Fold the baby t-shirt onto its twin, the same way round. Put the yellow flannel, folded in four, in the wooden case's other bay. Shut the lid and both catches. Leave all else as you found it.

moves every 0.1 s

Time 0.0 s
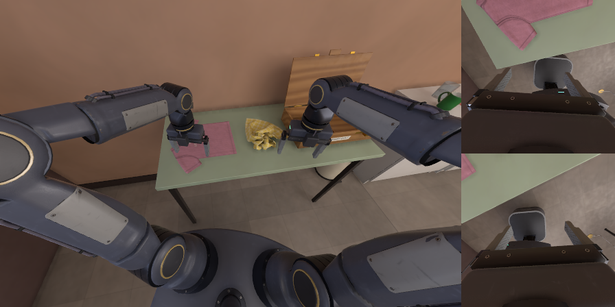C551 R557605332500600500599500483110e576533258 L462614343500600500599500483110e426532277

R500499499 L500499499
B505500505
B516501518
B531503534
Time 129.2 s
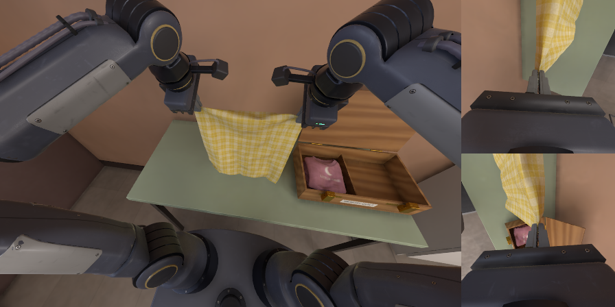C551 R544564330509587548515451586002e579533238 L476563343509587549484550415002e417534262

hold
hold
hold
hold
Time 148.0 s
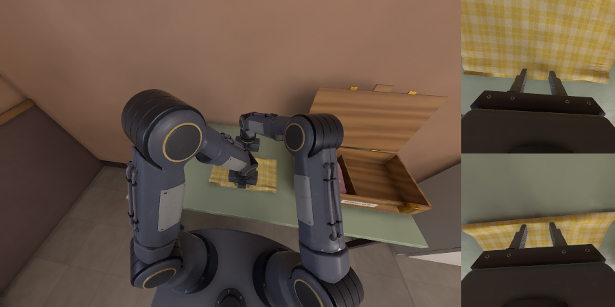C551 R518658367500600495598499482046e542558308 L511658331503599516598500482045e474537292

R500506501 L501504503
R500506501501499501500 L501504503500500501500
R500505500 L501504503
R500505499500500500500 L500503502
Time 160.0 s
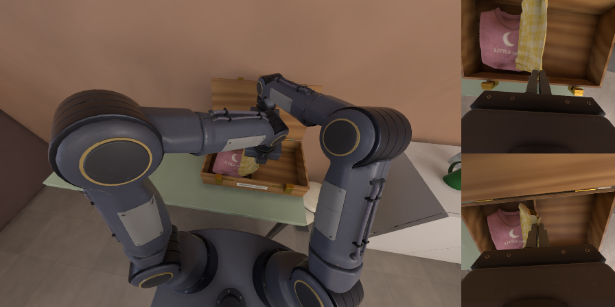C551 R532619372502600509598500482002e551543293 L525619336505596527598500483004e463530281

hold
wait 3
R503502499 L503502499
R507505499 L508505499
R513508499500500501500 L513508499
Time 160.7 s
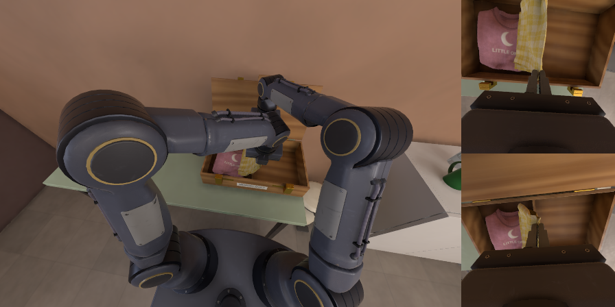C551 R533620372502600509598500482002e552543294 L526620336504596527598500483004e465531281

R516511498 L516511499500500501500
R516513498501499501500 L516513499
R516515498501499501500 L516515499501499501500
R515516499500500502500 L515515499501499501500
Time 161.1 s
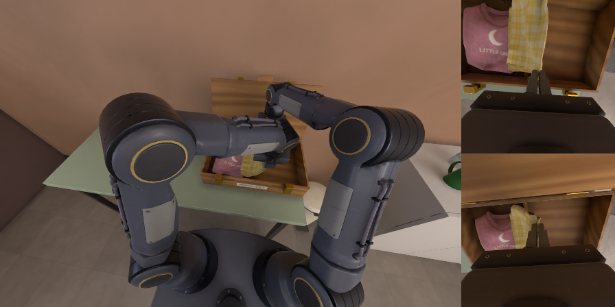C551 R540626372500600509599502483002e556543293 L534626336503596528599502483004e473533283

R514517499500500502500 L514517499500500501500
R514518499 L514518499500500502500
R514518499501500502500 L514518499
R514519499 L514519498501499501500
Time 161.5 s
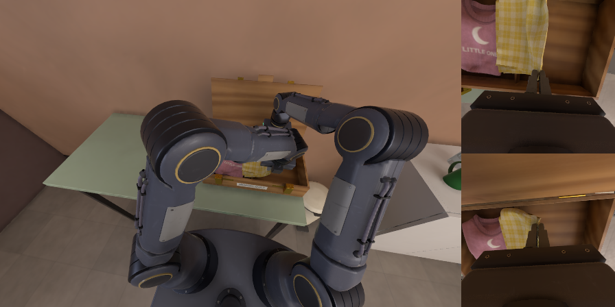C551 R547635372497599510598505483002e560545295 L540634336500596528599505484004e483537285

R513518499500500501500 L513519498
R513519498500500501500 L513519498500500501500
R514519498 L513518498500500501500
R514517498 L514517498
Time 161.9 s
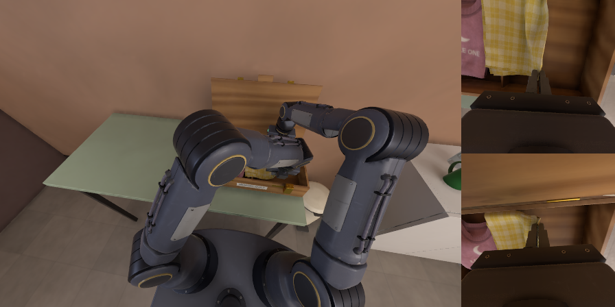C551 R553643371495599510598507483002e563547297 L546643335498596528599506484004e491542286

R515516498500500501500 L515516497501500501500
R516515498 L516515497
R516513497501500501500 L516514497500500501500
R515511497501500501500 L515512497
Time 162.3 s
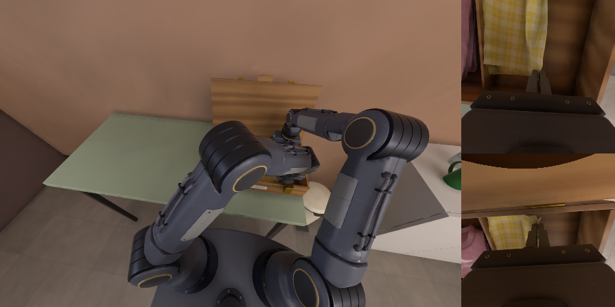C551 R559650371494599510598508483002e568550298 L553649334497596529598508484004e500548287

R515509497 L515509497500499501500
R514508497500500501500 L514508497
R513507497 L513507497
R512506497 L513505497
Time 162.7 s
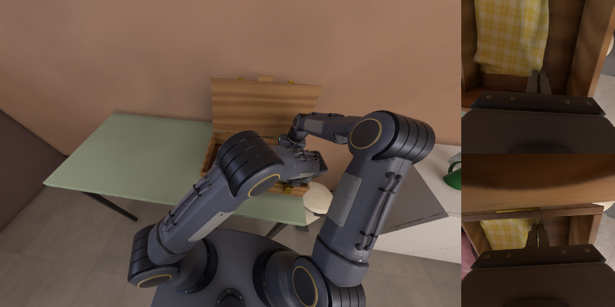C551 R567654369492599510598510483002e572551299 L560654333495596528598509485004e505553287

R511504497 L512504498
R509502498500500501500 L509503498500500501500
R507501498 L506502498
hold
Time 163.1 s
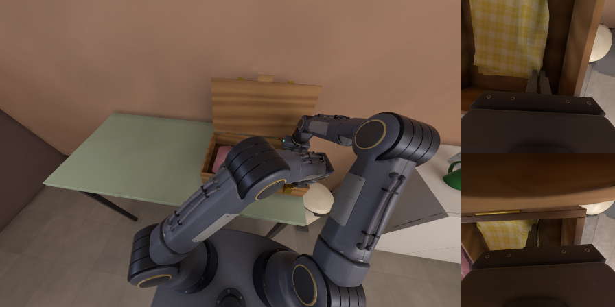C551 R571656368491599510598511483002e575552299 L565655332495596528598510485004e509556287

hold
L499501499
hold
R500500500501500499514 L499501499501500501512
R500499500 L498500500
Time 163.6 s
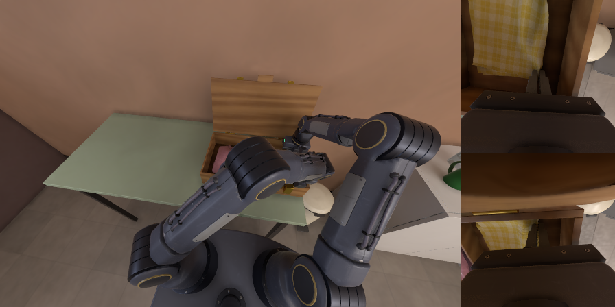C551 R571656368491599510598511483002e575552298 L565655332495596528598509485004e509556287

R500497499500499498500 L498499500501500500500
R499497499
R498498500500500499500
L498499499
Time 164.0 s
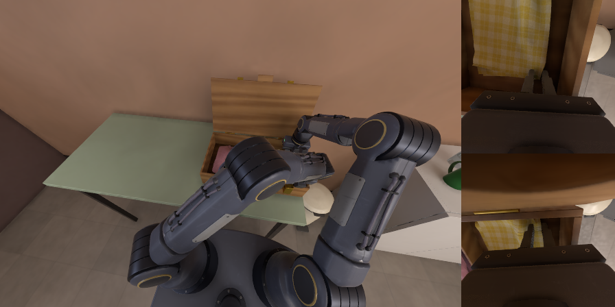C551 R571655368493599510598509484016e574552298 L565655332495596529598509485016e509556286

R499499499
hold
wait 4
R498499500 L498499500
hold
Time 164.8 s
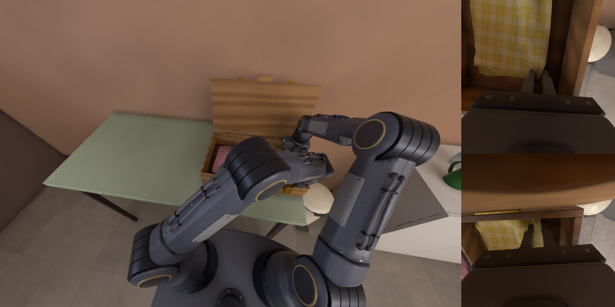C551 R571655369493599510598509484016e573552298 L564655332495596529598509485016e508556286

R498499499 L498499500
hold
hold
R500498499500500499500 L500498499500500499500
R501496499500500498504 L501496499500500498504
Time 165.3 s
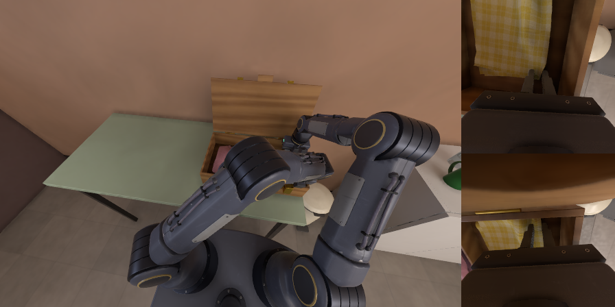C551 R571655368494599510598508484016e573551298 L564655332496596529598509485016e508555286

R501494499499501498500 L502493499500501497500
R502491499499501497500 L503491499499501496500
R503488499 L503488498499501497500
R502485499500500498500 L502485497500501498500
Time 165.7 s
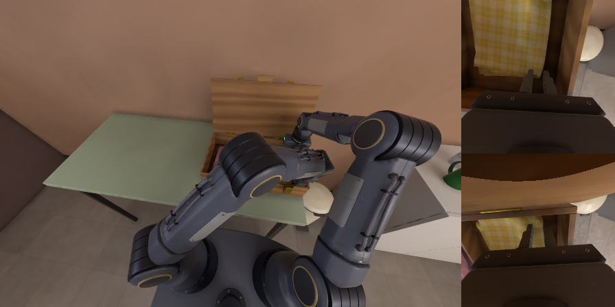C551 R572652368497600509598505483020e572550297 L566651332500596528599504484020e506553287

R502483499500500497500 L502482496500501498500
R500480499 L500480497500500498500
R499477499500500498500 L499478498500500498500
R498474498 L498475497
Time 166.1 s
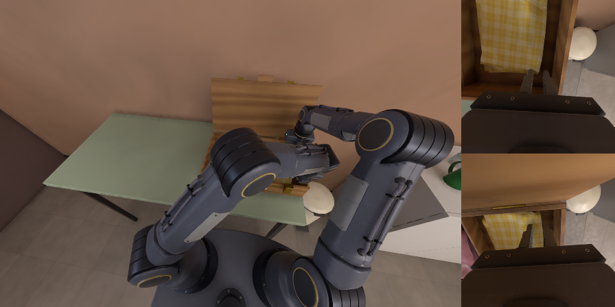C551 R573643368500600509599501483020e570547294 L567643331504596528599501483020e502549285

R497472498 L496473497499500499500
R496470498499500499500 L496472498
R495473498 L495474499500500499500
R496481498 L496481498
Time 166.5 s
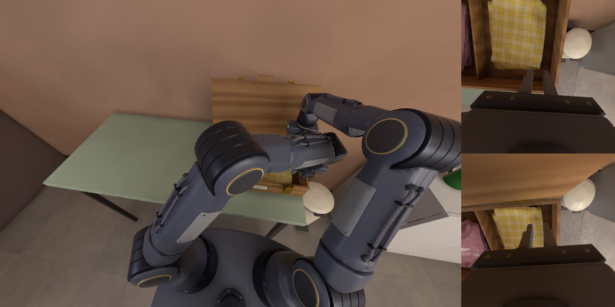C551 R572631367501600508599500483020e569543290 L565632331505596527599500483020e496545284

R498489499 L497490499
R499496499 L499496500
hold
hold
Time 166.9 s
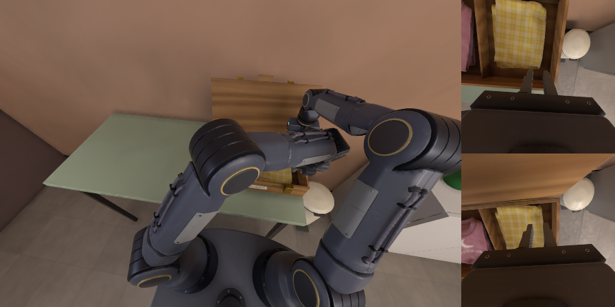C551 R571629367501600508599500483020e569543289 L565629331505596527599500483020e495544284

R497491498502500499505 L490496498
R496482496503501499512 L480491496499500500496
R493472495505501499500 L470484494498501500500
R491466496506500499519 L463483494498501501493
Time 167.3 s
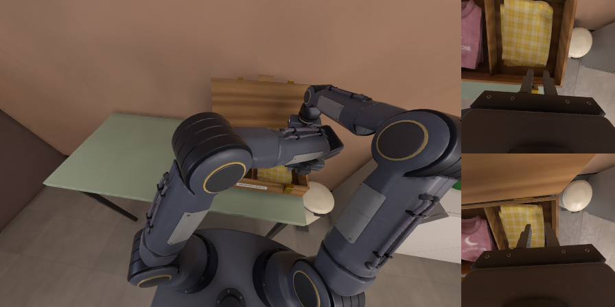C551 R570622366502599513598500482032e568540284 L557625329505596526598500482020e488539283

R489463497506500499500 L459485493497500501500
R488463498506500499507 L457488493
R486464500507500499500 L456492493497500501497
R485464502507500499506 L457495492496500501496
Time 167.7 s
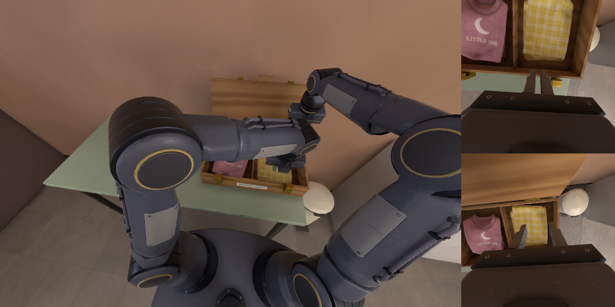C551 R565606366504597522598500482046e568535276 L539620327504597522598500482010e473533281

R483464504507500498500 L457497491496500501500
R481465504507500498507 L457498490496500501500
R480465506508500499500 L456498490496500501500
R478466507508500499507 L455498490496500501492
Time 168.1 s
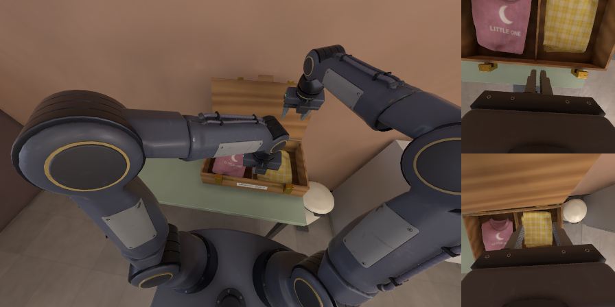C551 R559593368506595532598499482059e565533272 L523620324503598517598500482008e456529279

R477468508508500499500 L457498492497500501500
R477470510508500499506 L457499493497500501500
R478473511508500499500 L457500494496499501500
R478474514509500498504 L456500495496499501500
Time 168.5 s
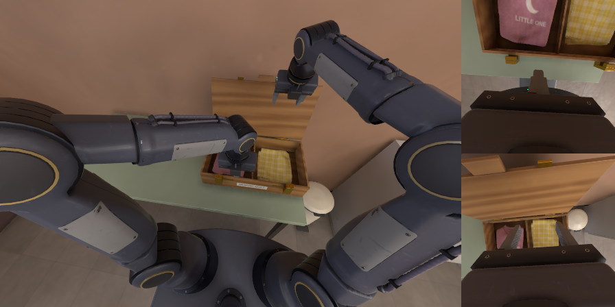C551 R548578373508590544598500482072e562533272 L502619321502599511598500482000e441529275

R479476521510500498500 L457501496495500501500
R479477528510500499504 L457503497495500501500
R480480535510500499500 L458506498496500501500
R480481539510500498500 L459507498496500501500
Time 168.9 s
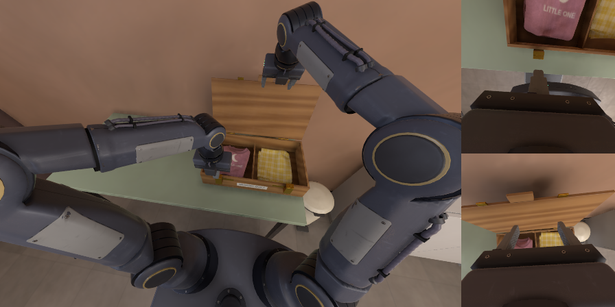C551 R540569383510583555598500482080e555535279 L485620321502600505598499482000e429531270

R484485534508500498500 L466506499496500501500
R489490524506500499500 L476504500497500501500
R496495512 L488501499
hold
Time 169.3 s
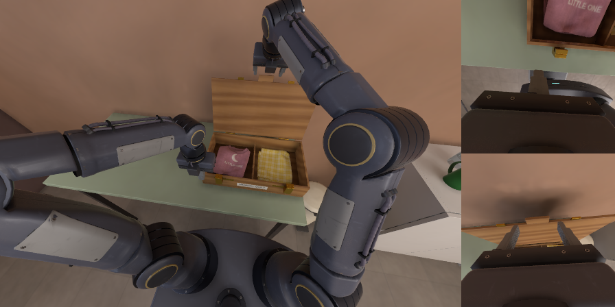C551 R534564397512577563598499482080e549539287 L472623321501600500598499482000e424532267

hold
R500499498
R500499499
hold
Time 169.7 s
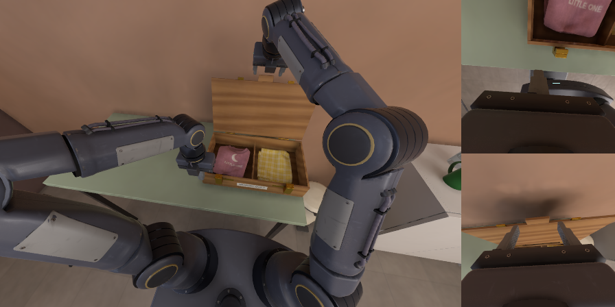C551 R534564397512577563598500482080e548539287 L472623321500600500598500482000e424532267

L502499499
hold
hold
hold
R500500499
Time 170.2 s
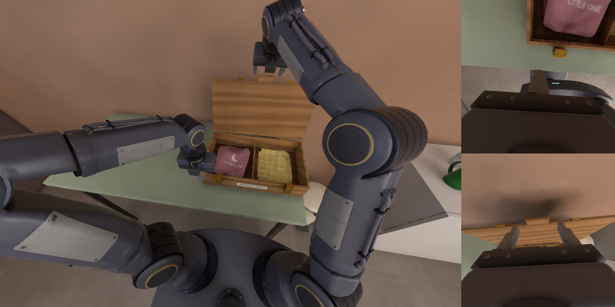C551 R534564397512577563598500482080e548539287 L472623321500600500598500482000e424532267

R501502501
R501503502
R501504503
R500504503501499500497
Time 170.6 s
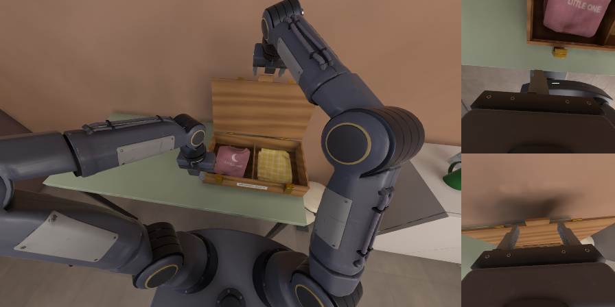C551 R534565398512577563598500482080e548540288 L472623321500600500598500482000e424532267

R500503502
R501503502 L501500499
R501504502
R501504503
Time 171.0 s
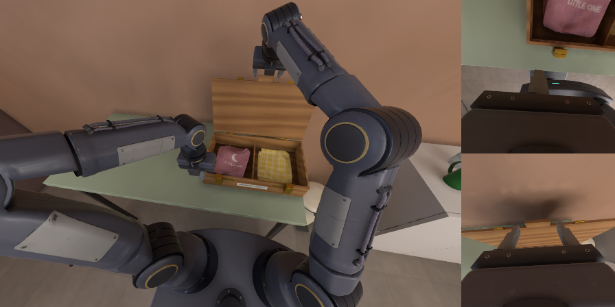C551 R535567400512576564598500482077e549540289 L472623321500600500598500482000e424532268

R501503503 L500499499
R501503502
R501504502500500501497
R501504502
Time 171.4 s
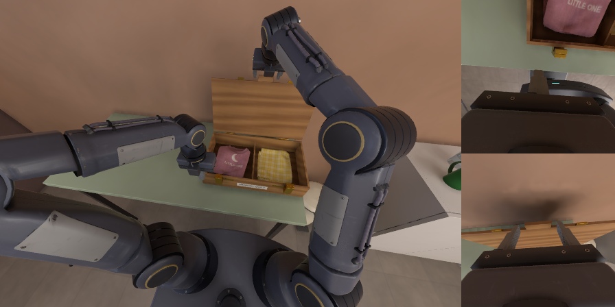C551 R535569402511576564598500482077e549541290 L472623321500600500598500482000e424532268

R501503502
R501503502
R501504503
R501504503
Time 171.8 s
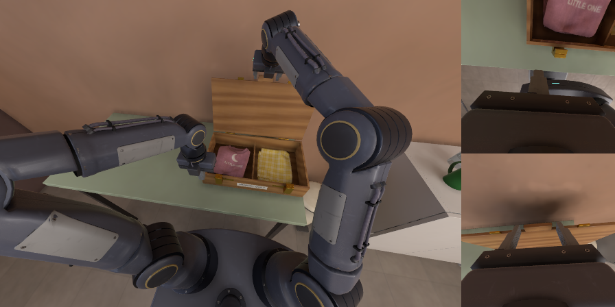C551 R535571403511576564598500482074e549542292 L472623321500600500598500482000e424532268

R501503502
R501501501
hold
hold
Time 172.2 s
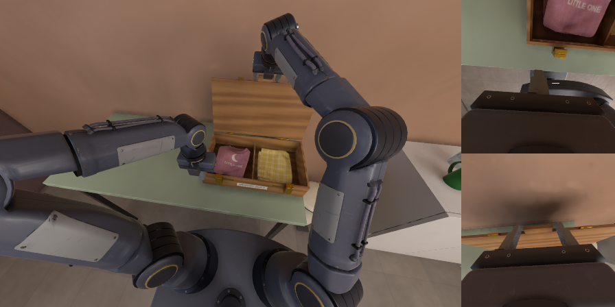C551 R535572404511576564598500482074e548542292 L472623321500600500598500482000e424532268

hold
hold
hold
R502499498
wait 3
R500500499500500500496
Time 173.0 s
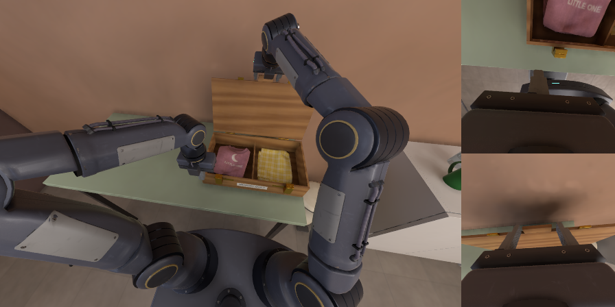C551 R536572404511576564598500482074e549542292 L472623321500600500598500482000e424532268

hold
hold
hold
R501499498500500500496
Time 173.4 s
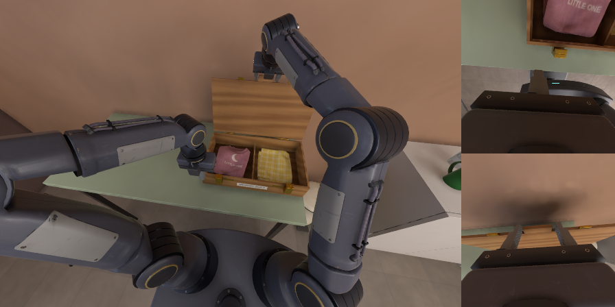C551 R536572404511576564598500482066e549542292 L472623321500600500598500482000e424532268

hold
R500499499500500500496
hold
R501499499500500500496
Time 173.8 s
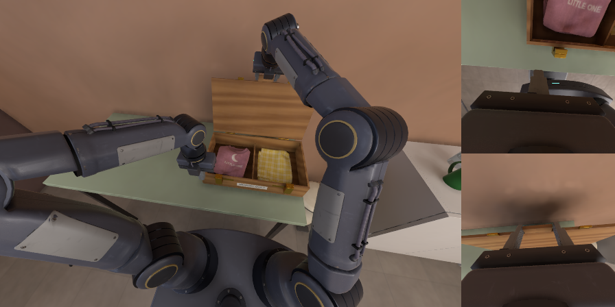C551 R535572404511577563598500483060e549542292 L472623321500600500598500482000e424532268

hold
R502499499500500500496
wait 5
R501498494
R501497489
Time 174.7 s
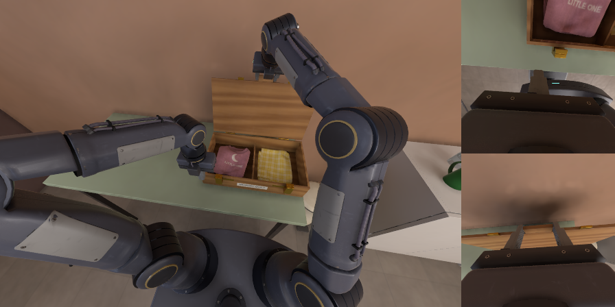C551 R535572403511577563599500483060e549542292 L472623321500600500598500482000e424532267

R500496483499500500500
R499496479497501500500
R499496477497501500500
R499497477498500500500
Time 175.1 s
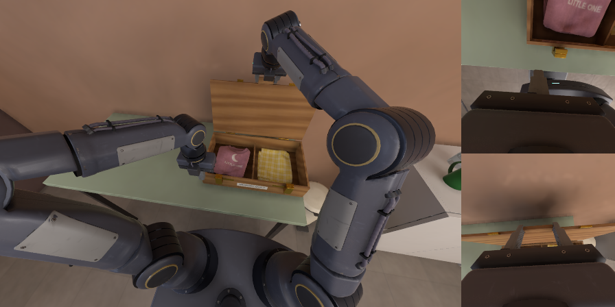C551 R534571396511578562599500483060e550538286 L472623321500600500598500482000e424532267

R499498477498500500500
R499499477497500500500
R499499478497500500500
R499500477497500500500
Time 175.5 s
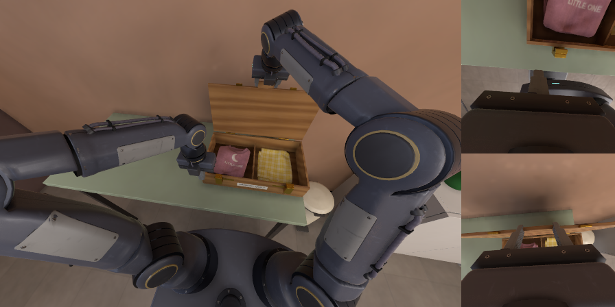C551 R533570387510580559599500483060e552535279 L472623321500600500598500482000e424532268

R498500477497500500500
R498501477497500500500
R498502477497500500500
R498503477
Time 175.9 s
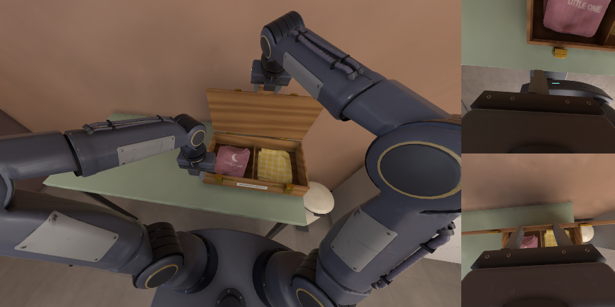C551 R531571378510582556599500483060e554532273 L472623321500600500598500482000e424532268

R498503477498500500500
R499503479497500500500
R499503483
R500502487498500500500
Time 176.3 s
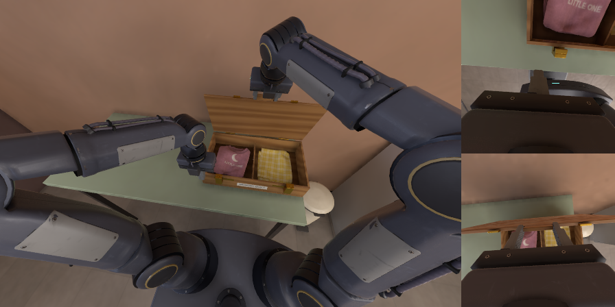C551 R530573370509583554599500483060e557531267 L472623321500600500598500482000e424532268

R501501492
hold
hold
hold
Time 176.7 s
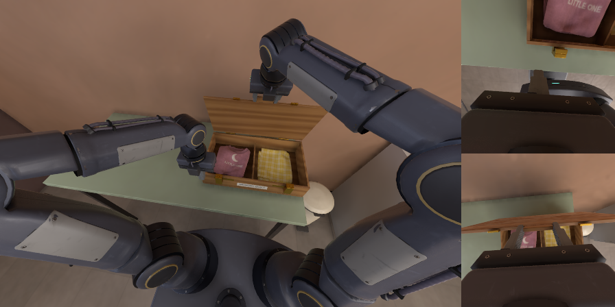C551 R529574368509584554599500483060e557530266 L472623321500600500598500482000e424532268

R500500493499500500500
R499502487498500500500
R498505481497500500500
R497507477497500500500
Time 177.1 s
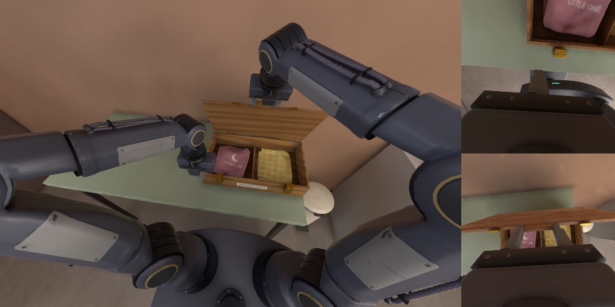C551 R528576363509586551599500483060e559530264 L472623321500600500598500482000e424532268

R497509476497500500500
R496510476497500500500
R497511476497500500500
R497512476497500500500
